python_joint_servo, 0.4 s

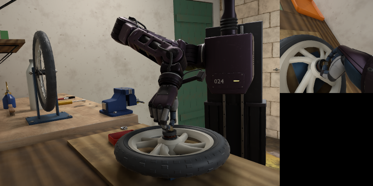R joints 117 35 -127 119 59 -59 96, 504 -95 106, -1 0 -100, 100 -2 -1, 6, tips 15 26 90, 15 51 91, 6 37 56, -8 34 51, -17 33 46. Torso joints 636. Base. Camera 1036 119 278, -87 -48 -12, -48 88 -6
arm.servo_j([2.045, 0.608, -2.220, 2.071, 1.032, -1.032, 1.675])
arm.gripper.move(0.006)
arm.move_thumb(0.015, 0.026, 0.090)
arm.move_index(0.015, 0.051, 0.091)
arm.move_middle(0.006, 0.037, 0.056)
arm.move_ring(-0.008, 0.034, 0.051)
arm.move_little(-0.017, 0.033, 0.046)
torso.move(0.636)
base.move(0.000, 0.000, 0.000)

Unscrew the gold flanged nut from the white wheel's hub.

arm.servo_j([2.036, 0.758, -2.247, 1.953, 1.408, -0.557, 0.581])
arm.gripper.move(0.000)
arm.move_thumb(0.015, 0.033, 0.087)
arm.move_index(0.016, 0.043, 0.088)
arm.move_middle(0.006, 0.037, 0.054)
arm.move_ring(-0.008, 0.034, 0.049)
arm.move_little(-0.017, 0.033, 0.044)
